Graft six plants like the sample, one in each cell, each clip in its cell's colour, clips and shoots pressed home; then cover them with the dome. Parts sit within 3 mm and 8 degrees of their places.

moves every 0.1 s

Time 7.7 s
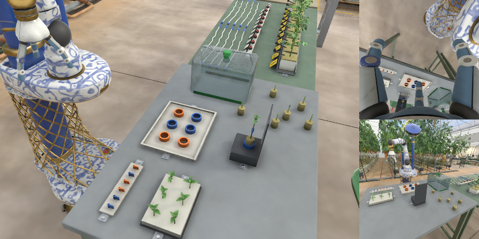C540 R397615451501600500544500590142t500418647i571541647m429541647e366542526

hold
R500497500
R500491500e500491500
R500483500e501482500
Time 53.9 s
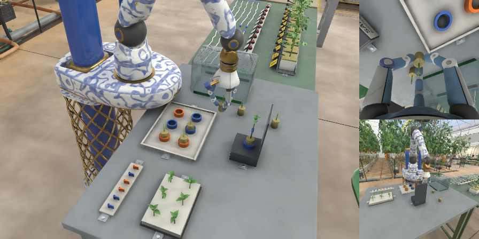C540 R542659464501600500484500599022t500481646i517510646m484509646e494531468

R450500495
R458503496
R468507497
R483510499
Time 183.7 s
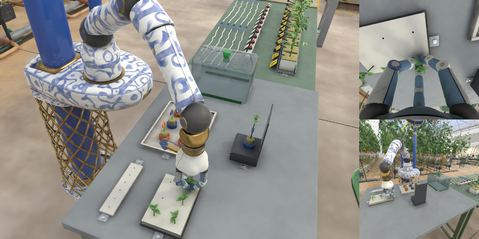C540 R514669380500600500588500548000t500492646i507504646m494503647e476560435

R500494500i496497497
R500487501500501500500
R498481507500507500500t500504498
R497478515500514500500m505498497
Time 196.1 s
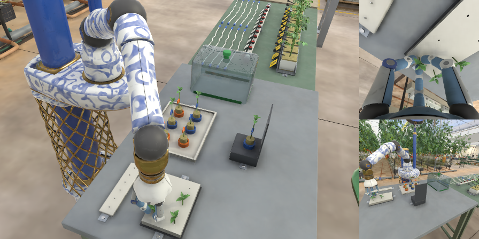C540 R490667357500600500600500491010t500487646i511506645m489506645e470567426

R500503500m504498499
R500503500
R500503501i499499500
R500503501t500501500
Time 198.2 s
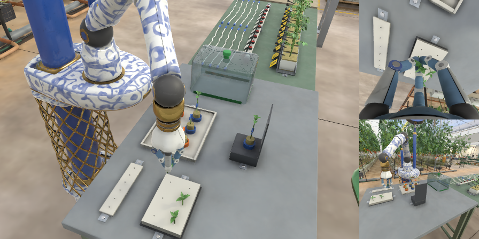C540 R499654389501600499586499449000t500493646i506504647m493504647e476546449

R514489549500519500500
R514489549501519500500
R514489549501519501500
R514490549500518501500
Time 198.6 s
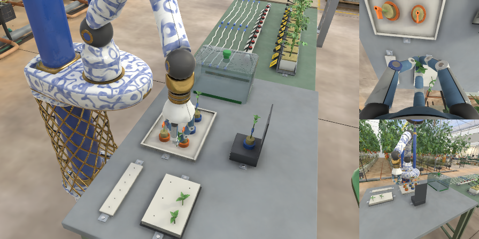C540 R505650410500600499567499426000t500493646i506504647m493504647e476538465

R514490549500518500500
R514489549501519500500
R514489549501519500500
R514490548500519500500
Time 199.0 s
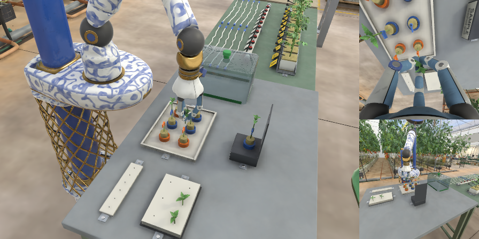C540 R512645432500600499544499410000t500493646i506504647m493504647e473532480

R512493543500517500500
R510496535501514500500
R506501523501509500500
R503506512501505500500
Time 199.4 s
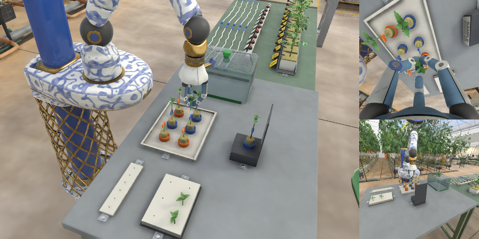C540 R515645446500600500527500404000t500493646i506504647m493504647e470530488

R502506504
R501504501500501500500
R500503500
hold
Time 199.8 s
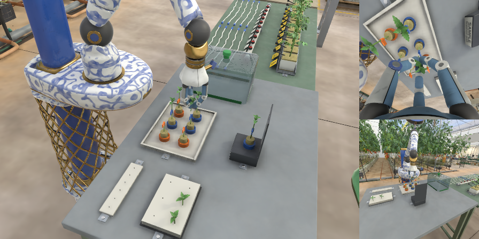C540 R516646446500600500525500403000t500493646i506504647m493504647e472530489

hold
hold
R500503501499500497500
R501506502498500495500
R500506501
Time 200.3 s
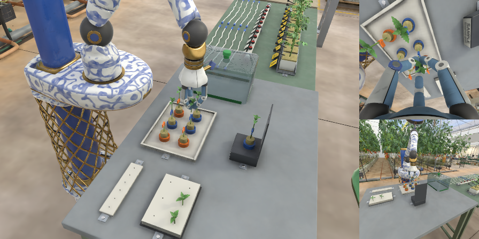C540 R516648447504600498525497403000t500493646i506504647m493504647e471530488

R500505500
R500504500
R499503499
R499502499
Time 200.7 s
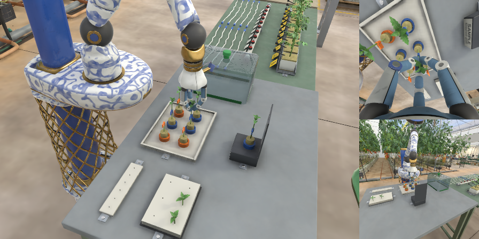C540 R516650447504600498525497403000t500493646i506504647m493504647e472530488

R500502499
hold
R499501500
R499501500
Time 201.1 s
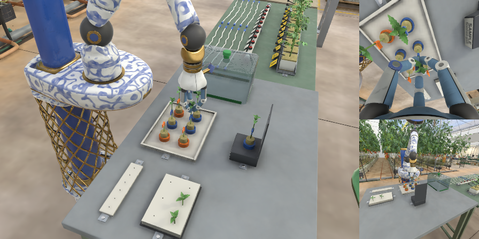C540 R516650446504600498525497403000t500493646i506504647m493504647e472531488

R500501500
R500501500
hold
hold
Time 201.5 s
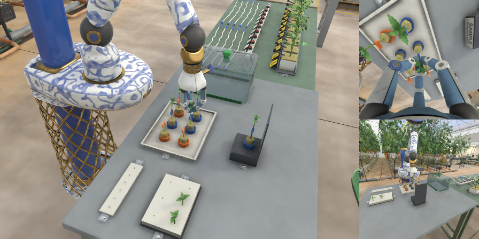C540 R516651446504600498525497403000t500493646i506504647m493504647e472531488

R500502500t500503498i495498496m506498496
R500503500
R500503500
R500503500t500502499i496499498m504498498
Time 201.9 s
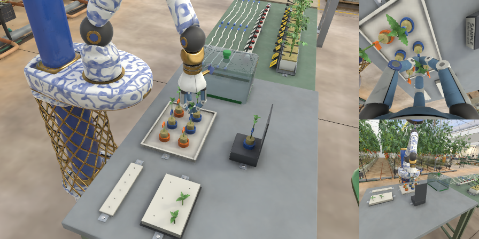C540 R516652446504600498525497403000t500493646i506504645m493505646e473531487

R500503500i496499499
R500501500
R500499500m504497498
R500498500t500503499i495498498m505497498
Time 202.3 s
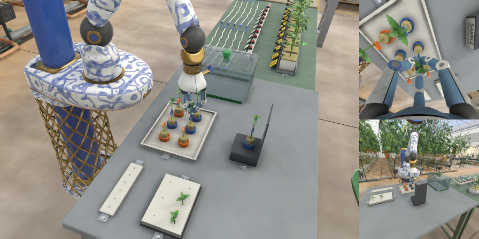C540 R516652447504600498525497403000t500493646i506504646m493505646e473531487

R500497500i495498497
R500496500m505497497e499499504
R500497500
hold
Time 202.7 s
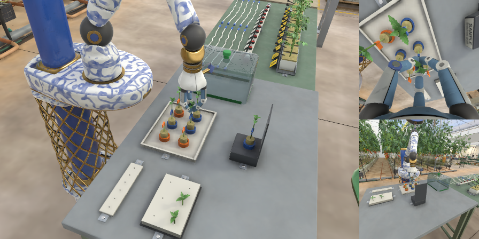C540 R516651447504600498525497403000t500493646i506504646m493504646e473531488

hold
R500501500
R500503500
R500503500
R500502500i496499498m504498498
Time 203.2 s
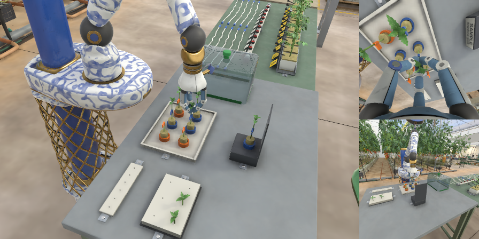C540 R516652447504600498525497403000t500493646i506504646m493504646e473531488

Rt500501499i499500499m501499499
Rt500499500i501500500m499500500
Rt500498500i501500500m499501500
Rt500498500i502501500m498501500
Rt500497500m498501500
Rt500497500i503502500m497502500
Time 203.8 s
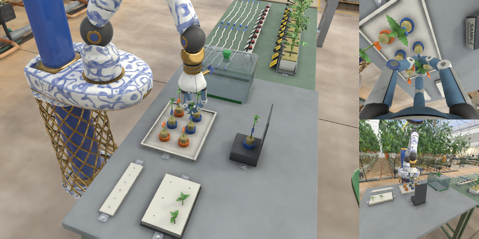C540 R516652447504600498525497403005t500490646i508505646m491506646e474531488

Rt500496500m498501500
Ri502501500
hold
Rt500497500i504502500m497501500
R500499500t500492500i508505500m492504500
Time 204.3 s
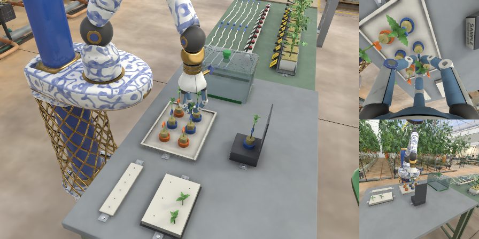C540 R516652447504600498525497403011t500486646i511507646m489507646e474531488

R500497500t500488501i512506501m489506501
R500496500t500490500
R500496500
R500496500
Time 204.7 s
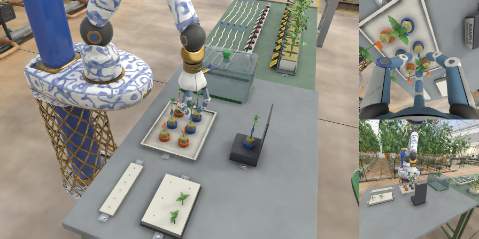C540 R516651447504600498525497403034t500475647i522512647m479512647e473531488

R500495499
R500495499
R500496500
R500496500
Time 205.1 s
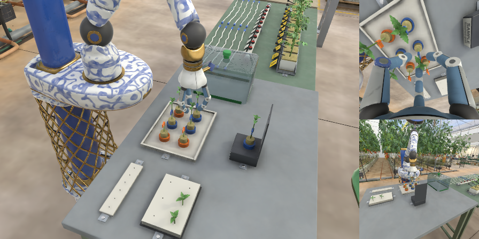C540 R516649446504600498525497403036t500474646i523513647m478513647e471530489

R500494500
R500490500
R500485499500499500500
R499479493500496500500
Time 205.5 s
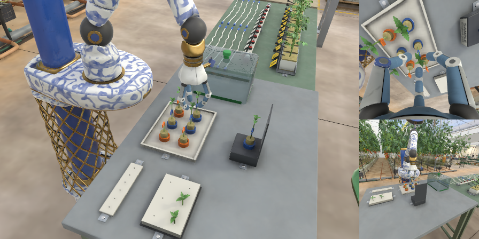C540 R516644446505600498526497403036t500474646i523513647m478513647e468529489

R498478483500491500500
R498490467500485501500
R497504455500480502500
R497510450500477502500
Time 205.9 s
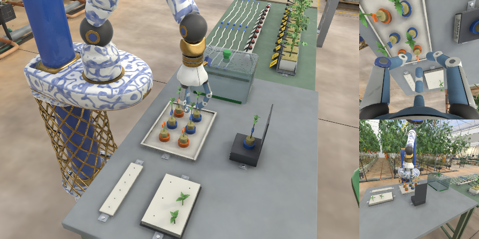C540 R515640433504600499546497411036t500474646i523513647m478513647e469530483

R496511449499477501500
R495511449499477501500
R496511449499477501500
R496511450500477500500e513520467
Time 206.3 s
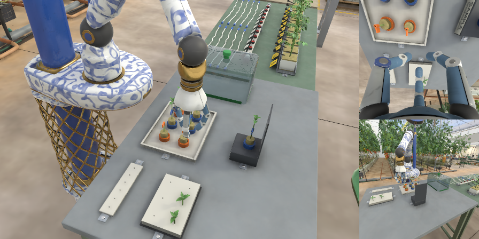C540 R513645411502600499574498433036t500474646i523513647m478513647e476537468

R496511450500477500500e510522466
R496512450499477501500
R496512450499477501500
R497511450499477500500
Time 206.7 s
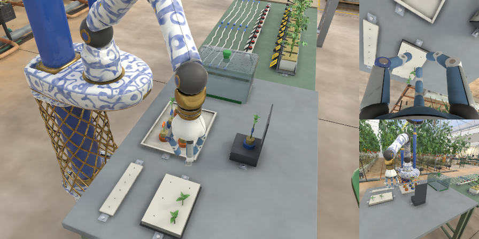C540 R511650388501600500593499463036t500474646i523513647m478513647e480548452

R497511451500478500500
R497511457500480500500
R497511465499483500500
R498510477499488500500
